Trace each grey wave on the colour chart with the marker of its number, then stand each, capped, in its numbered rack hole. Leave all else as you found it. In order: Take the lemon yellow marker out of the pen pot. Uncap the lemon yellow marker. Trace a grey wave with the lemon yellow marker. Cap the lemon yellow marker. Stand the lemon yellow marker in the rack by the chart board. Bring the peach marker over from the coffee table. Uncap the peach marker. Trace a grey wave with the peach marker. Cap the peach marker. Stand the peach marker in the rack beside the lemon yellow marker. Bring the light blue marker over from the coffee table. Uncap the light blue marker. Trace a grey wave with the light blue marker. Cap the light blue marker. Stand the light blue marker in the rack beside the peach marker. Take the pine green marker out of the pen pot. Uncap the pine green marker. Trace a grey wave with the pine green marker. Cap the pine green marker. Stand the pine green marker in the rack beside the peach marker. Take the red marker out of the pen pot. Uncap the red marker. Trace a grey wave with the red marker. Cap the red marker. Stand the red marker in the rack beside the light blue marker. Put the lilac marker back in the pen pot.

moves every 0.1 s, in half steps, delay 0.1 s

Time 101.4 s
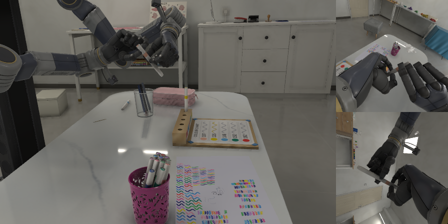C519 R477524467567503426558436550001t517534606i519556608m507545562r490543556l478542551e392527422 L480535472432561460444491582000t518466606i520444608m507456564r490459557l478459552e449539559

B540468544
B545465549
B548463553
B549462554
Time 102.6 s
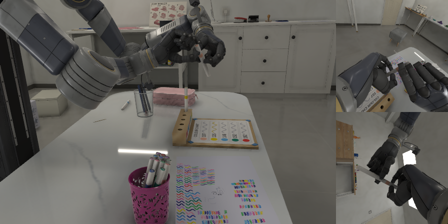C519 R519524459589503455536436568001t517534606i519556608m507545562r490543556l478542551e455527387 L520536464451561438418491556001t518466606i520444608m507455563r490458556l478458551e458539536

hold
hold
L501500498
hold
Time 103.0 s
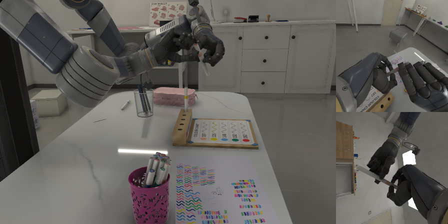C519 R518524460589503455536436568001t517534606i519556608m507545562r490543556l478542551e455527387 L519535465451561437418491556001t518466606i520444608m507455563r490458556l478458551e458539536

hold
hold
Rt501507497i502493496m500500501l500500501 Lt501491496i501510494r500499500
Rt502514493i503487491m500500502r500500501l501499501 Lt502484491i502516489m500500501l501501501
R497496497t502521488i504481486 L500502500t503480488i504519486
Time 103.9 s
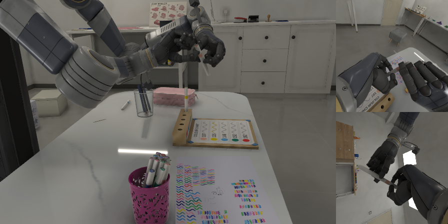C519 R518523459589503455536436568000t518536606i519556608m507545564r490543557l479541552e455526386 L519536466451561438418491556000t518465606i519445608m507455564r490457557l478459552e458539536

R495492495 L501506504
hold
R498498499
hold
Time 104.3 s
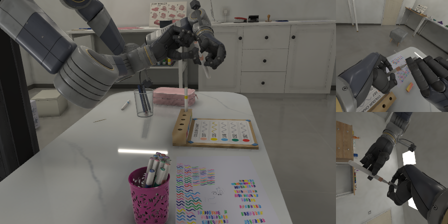C519 R517522458589503455536436568000t518536606i519556608m507545563r490543556l478542551e455526385 L520538467451561437418491556000t518465606i519445608m507455563r490457556l478458551e458539536

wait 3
R498498499
hold
hold
R495496497t502517490i504481485m500500499 L501502502t502482490i504519486r499500499
R495494495t501513494i503484489 L501504504t502486493i504516489
R495492495t501511495i503487491 L501504504t502489495i503513491
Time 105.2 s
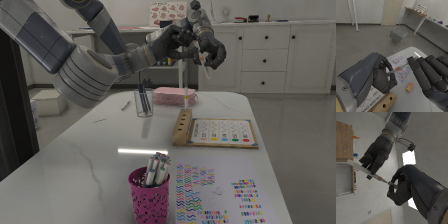C519 R517521458589503456536436568000t518536606i519556608m507545563r490543556l478542551e455526385 L520538467451561438418491556000t518465606i519445608m507455563r490457556l478458551e458539536

R497492495t500509496i502488492 L501506504t501490496i502512493
R497494497t500507497i502489493 Lt501492496i502510493
Rt500506498i502490494 Lt501492497i502509494
Ri499491494 Lt501493497
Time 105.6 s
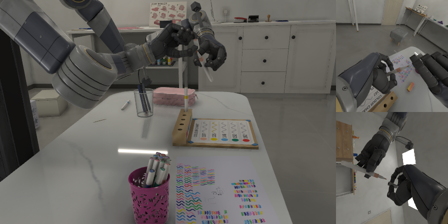C519 R517520457589503455536436568000t517535607i523555608m507545562r490543556l478542551e455526384 L521539468451561437418491556000t518466607i523446608m507455563r489457556l478458551e457539536

Rt501506498i497493495 Lt502493497
Rt502506498 Lt502493497i498508495
hold
Rt501505498i502493495 Lt502494497i499507495
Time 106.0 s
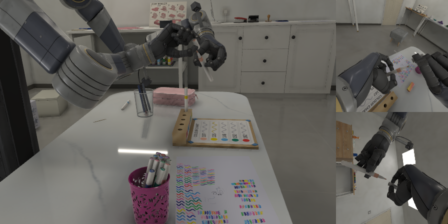C519 R516520457589503455536436568001t518534607i519555608m507545562r490543556l478542551e455526384 L521539468451561437418491556001t518466607i521445608m507455563r489457556l478458551e457539536

Li500507496
hold
Li501506496
Ri500494496
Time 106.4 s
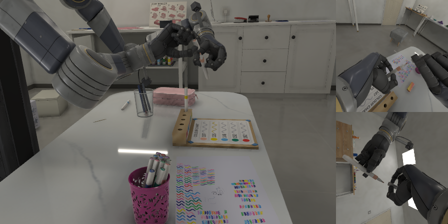C519 R516520457589503455536436568001t518534607i520555608m507545562r490543556l478542551e455526384 L521539468451561438418491556001t519467607i519445608m507455563r489457556l478458551e457539536

Li501506497
hold
R497498497
R495490489 L501506504504500499500
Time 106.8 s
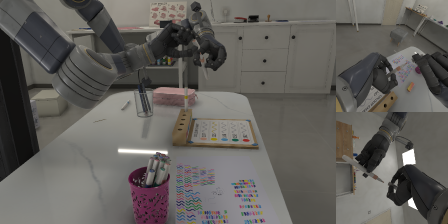C519 R516520457589503455536436568001t518534607i519555608m507545562r490543556l478542551e455526384 L521539468451561438418491556002t519467607i519445608m507455563r489457556l478458551e457539536

R492480475 L503514512510502497500
R488476454 L506520517523504492500
R485476434e477480436 L506526517534504487500
R486478421e470472425 L506526517541504483500
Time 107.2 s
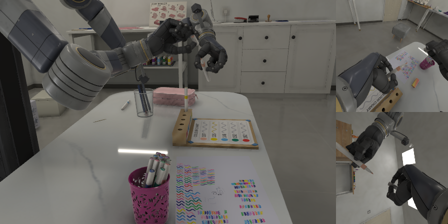C519 R515516450590503456536436568001t518534607i519555608m507545562r490543556l478542551e453524378 L522543471452570446418488556002t519467607i519445608m507455563r489457556l478458551e459538537

R487482419e464468425 L505528517547506484500
R491488434e468474440 L506528515549506483500
R492492454e477480460 L506528515549506483500
R496496476 L506528515549506481500
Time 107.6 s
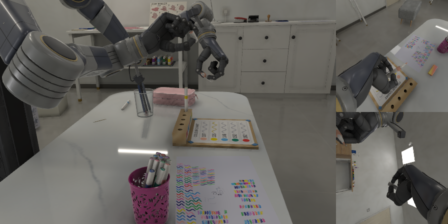C519 R513513434590503456536436568001t518534607i519555608m507545562r490543556l478542551e446518363 L524551476461589477419478554002t519467607i519445608m507455563r489457556l478458551e463533539

L504528515547506482500
L504532515547506484500
L504532515549506483500
R498498501 L504532514549506483500e523480492
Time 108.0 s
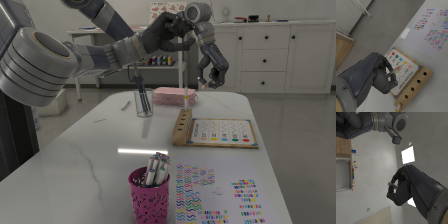C519 R512513432590503456536436568001t518534607i519555608m507545562r490543556l478542551e444517360 L526558481473595513418470548002t519467607i519445608m507455563r489457556l478458551e467530539

L504532515549506483500e522480490
L504534515547506484500e519486485
L504536515547508482500e518490481
L505536517549508481500
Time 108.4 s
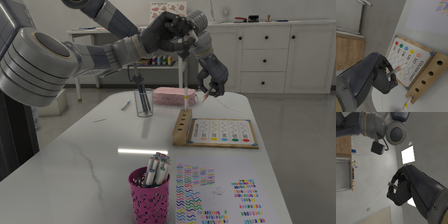C519 R512513432589503455536436568001t518534607i519555608m507545562r490543556l478542551e444517360 L528565486486586548415464539002t519467607i519445608m507455563r489457556l478458551e472526536

L504536515547506484500
L504540514540504486500
L503546512530504488500
L500552506517502494500t499493497
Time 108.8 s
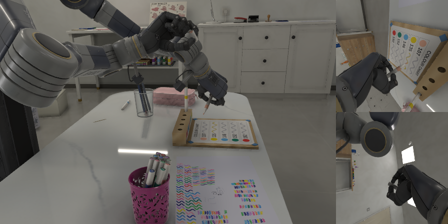C519 R512513432589503455536436568001t518534607i519555608m507545562r490543556l478542551e444517360 L530574490498567575412463531002t519467607i519445608m507455563r489457556l478458551e475525531

L499554502508502498500
L498544501
L498530501
L498514501
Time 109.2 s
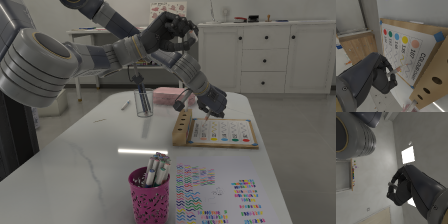C519 R512513432589503455536436568001t518534607i519555608m507545562r490543556l478542551e444517360 L530583491500562579412462529001t518466607i519445608m507455563r489457556l478458551e473528527

hold
hold
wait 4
Rt499506497 L504508499
L508518498
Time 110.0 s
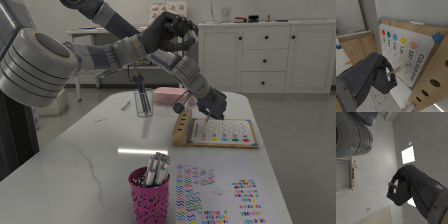C519 R512513432589503455536436568001t518534607i519555608m507545562r490543556l478542551e444517360 L530585491500562578412462530001t518466607i519445608m507455563r489457556l478458551e473529527

L507518502e504496493
L506514507
L504506507
hold
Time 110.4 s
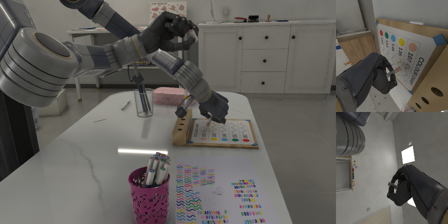C519 R512513432589503455536436568001t517534607i519555608m507545562r490543556l478542551e444517360 L532589491500562578412462529001t518466607i519445608m507455563r489457556l478458551e473528526

hold
hold
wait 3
L493500506
L489500513
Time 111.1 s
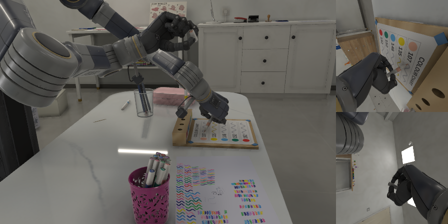C519 R512513432589503455536436568001t517534607i519555608m507545562r490543556l478542551e444517360 L532589492500562578412462530001t518466607i519445608m507455563r489457556l478458551e473529526

L491500515
L495498514
L499498513
L503498512
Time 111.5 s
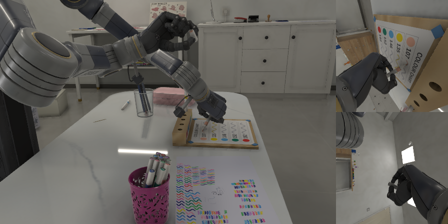C519 R512513432589503455536436568001t517534607i519555608m507545562r490543556l478542551e444517360 L530589494500562578412462530001t517466607i519445608m507455563r489457556l478458551e471529529

L509500510
L511498510
hold
L501498502
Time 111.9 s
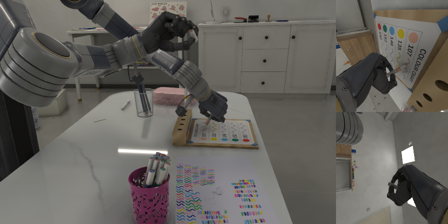C519 R512513432589503455536436568001t517534607i519555608m507545562r490543556l478542551e444517360 L532589497500562578412462530001t517466607i519445608m507455563r489457556l478458551e471529530

hold
L500500500
hold
hold
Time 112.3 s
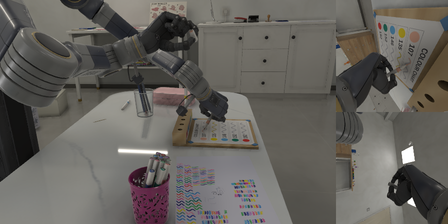C519 R512513432589503455536436568001t517534607i519555608m507545562r490543556l478542551e444517360 L532589497500562578412462530001t517466607i519445608m507455563r489457556l478458551e471529530

hold
L505498503
L511500503
L510500506
L504498509
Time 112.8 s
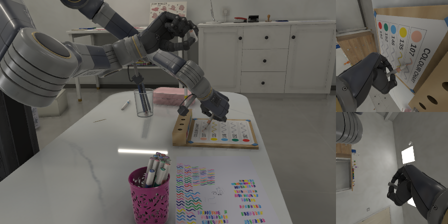C519 R512513432589503455536436568001t517534607i519555608m507545562r490543556l478542551e444517360 L533589497500562578412462530001t517466607i519445608m507455563r489457556l478458551e472529530

L502498514
L497500513
L493500512
L491498513
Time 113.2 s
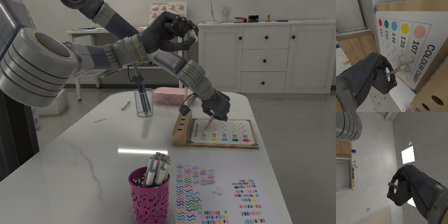C519 R512513432589503455536436568001t517534607i519555608m507545562r490543556l478542551e444517360 L534590500500562578412462530001t517466607i519445608m507455563r489457556l478458551e471529532

L489498513
L491500513
L494500508
hold
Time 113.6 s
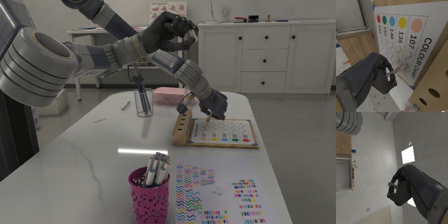C519 R512513432589503455536436568001t517534607i519555608m507545562r490543556l478542551e444517360 L532590502500562578412462530001t517466607i519445608m507455563r489457556l478458551e469530535

hold
hold
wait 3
L497498505
L495498512t502493497
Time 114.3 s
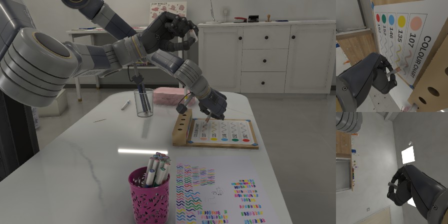C519 R512513432589503455536436568001t517534607i519555608m507545562r490543556l478542551e444517360 L532590503500562578412462530001t517466607i519445608m507455563r489457556l478458551e469530535

L497498513
L503498512
Rt501506497i501494497 L506498509
L508498508
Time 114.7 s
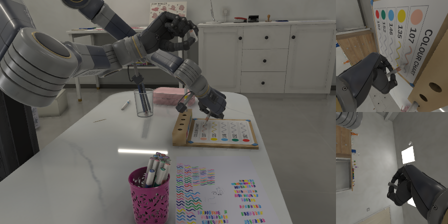C519 R512513432589503455536436568001t517534607i519555608m507545562r490543556l478542551e444517360 L532589505500562578412462530002t518466607i519445608m507455563r489457556l478458551e468530537

L510498508
L511498510
L510500508
L508500508
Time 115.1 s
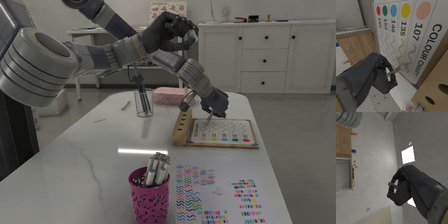C519 R512513432589503455536436568001t517535606i519556608m507545562r490543556l478542551e444517360 L535589507500562578412462530002t518466607i519445608m507455563r489457556l478458551e468529537

L504498509e505492505
L503498510
L500498506
hold
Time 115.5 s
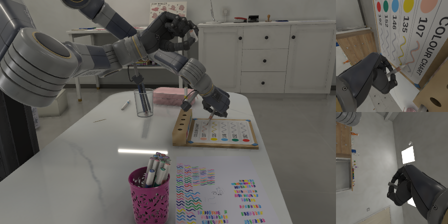C519 R512513432589503455536436568001t517535606i519556608m507545562r490543556l478542551e444517360 L536589509500562578412462530002t518466607i519445608m507455563r489457556l478458551e469528538

hold
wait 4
L498498507
L493498512
L491500515
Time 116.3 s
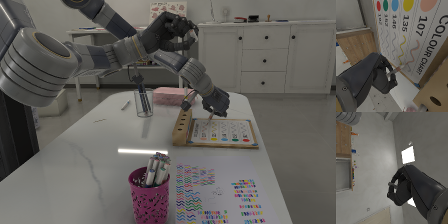C519 R512513432589503455536436568001t517535606i519556608m507545562r490543556l478542551e444517360 L536589510500562578412462530002t518466607i519445608m507455563r489457556l478458551e469528539

L491500513
L490498511
L491498513
L493498514
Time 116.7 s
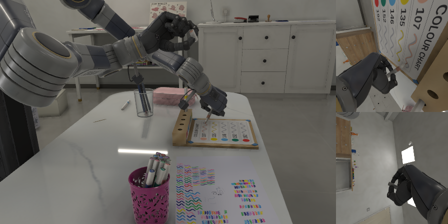C519 R512513432589503455536436568001t517535606i519556608m507545562r490543556l478542551e444517360 L534589512500562578412462530002t518466607i519445608m507455563r489457556l478458551e466529541

L497498511
L501500510
L504500509
L509498510
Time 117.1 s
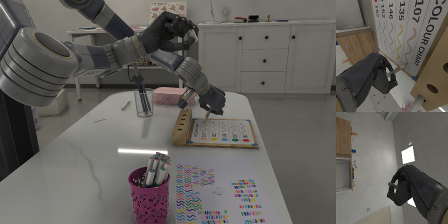C519 R512513432589503455536436568001t517535606i519556608m507545562r490543556l478542551e444517360 L533589515500562578412462530002t518466607i519445608m507455563r489457556l478458551e465529543

L510496508
L502492499
L494484493
L494474493
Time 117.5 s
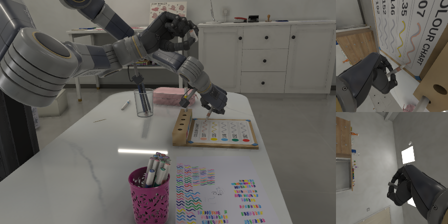C519 R512513432589503455536436568001t517535606i519556608m507545562r490543556l478542551e444517360 L535589516500562578412462530001t518466607i519445608m507455563r489457556l478458551e465529544

L498472499
L498482501
hold
hold
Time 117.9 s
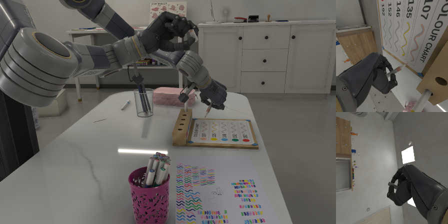C519 R512513432589503455536436568001t517535606i519556608m507545562r490543556l478542551e444517360 L535584516500562578412462530001t518466607i519445608m507455563r489457556l478458551e466528545

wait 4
L498484499
L497468497496498501500
L497458488487496505500e510484506
L494456479478494512500e513484503
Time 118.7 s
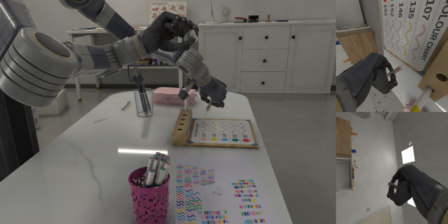C519 R512513432589503455536436568001t517535606i519556608m507545562r490543556l478542551e444517360 L534581515499563577412462530001t518466607i519445608m507455563r489457556l478458551e466527545

L492466471470492518500e512490497
L490476463462490522500
L491480459458488523500
L489482459457488524500
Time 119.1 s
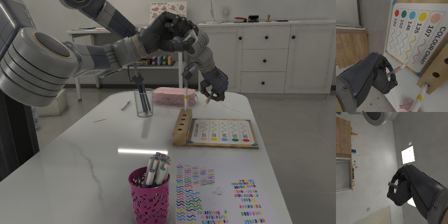C519 R512513432589503455536436568001t517535606i519556608m507545562r490543556l478542551e444517360 L532574508486578561415458533001t518466607i519445608m507455563r489457556l478458551e468525545

L490478461456488522500
L490474461456490520500
R499500504 L488470462455492518500
R498500509 L488466462453492516500
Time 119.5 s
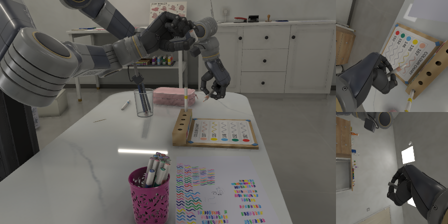C519 R512513432589503455536436568001t517535606i519556608m507545562r490543556l478542551e444517360 L530570498468590531419457541001t518466607i519445608m507455563r489457556l478458551e468526543

R499502521 L489464464453492516500e494506502
R503504534 L489464464453492516500
R505506542 L489460464452492514500
R503508545 L486458462452492513500
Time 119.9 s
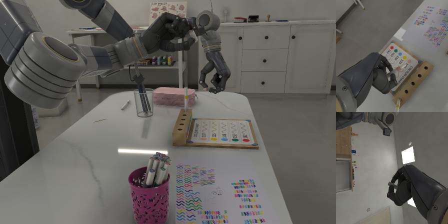C519 R513513437589503455536436568001t517535606i519556608m507545562r490543556l478542551e447519364 L527562488456589495422464551001t518466607i519445608m507455563r489457556l478458551e466528543

R501508545 L486454462453492510500
R502506547 L486448460453492508500
R504506547 L486446460450494507500
R505510544e519508543 L486450462452494506500
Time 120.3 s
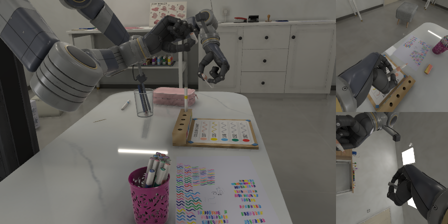C519 R514515446589503455536436568001t517535606i519556608m507545562r490543556l478542551e451524374 L525553480450580466421475556001t518466607i519445608m507455563r489457556l478458551e462533541

R505514536t501505498i502493495e518504537 L487454464458494507500t500493496
R506518530 L488458468468496504500
R505516519 L488470478482498503500
R505512511 L492482486492498502500
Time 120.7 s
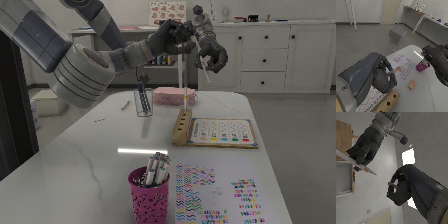C519 R515518455589503455536436568001t518535607i519555608m507545562r490543556l478542551e454525383 L522542471449561439419491558001t518466607i519445608m507455563r489457556l478458551e458538537

L496490493
hold
hold
hold
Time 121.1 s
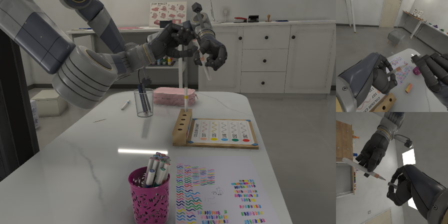C519 R516520457589503455536436568001t518534607i520555608m507545562r490543556l478542551e455526384 L521538468449557435419494558001t518466607i519445608m507455563r489457556l478458551e457539537

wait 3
L495498497
L493496496502498501500
L492496494503496505500
L492496494502496506500
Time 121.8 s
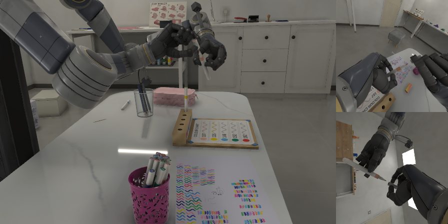C519 R516520457589503455536436568001t518534607i520555608m507545562r490543556l478542551e455526384 L520538467450557435418492557001t518466607i519445608m507455563r489457556l478458551e457539537

L492494494501496504500
R498500501 L493494496503496503500
R498502501 L495494495
R499504502 L495494495
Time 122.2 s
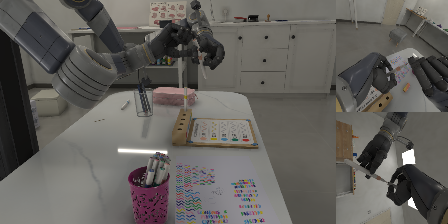C519 R516520457589503455536436568001t518534607i520555608m507545562r490543556l478542551e455526384 L519537466449556435417489554001t518466607i519445608m507455563r489457556l478458551e457539537

R501504504 L497494497e503494505
R501504502 L497494497
R501504502 L497494497
R501504502 L495494495
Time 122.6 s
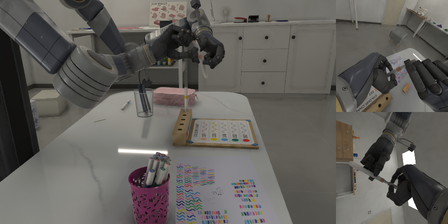C519 R517521458589503455536436568001t518534607i520555608m507545562r490543556l478542551e455526385 L519536466449556435417489555001t518466607i519445608m507455563r489457556l478458551e457539537

hold
R498500501 L498498499
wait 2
R498500501 L498496499
R498502501 L497494497
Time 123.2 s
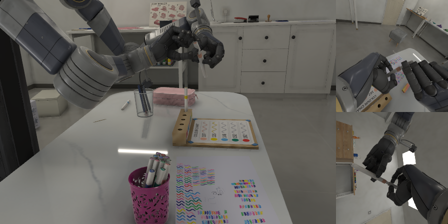C519 R517522458589503455536436568001t518534607i520555608m507545562r490543556l478542551e455526385 L518536465449556435417489555001t518466607i519445608m507455563r489457556l478458551e457539537

R499504502 L497494497
L497494497
R500500500
hold
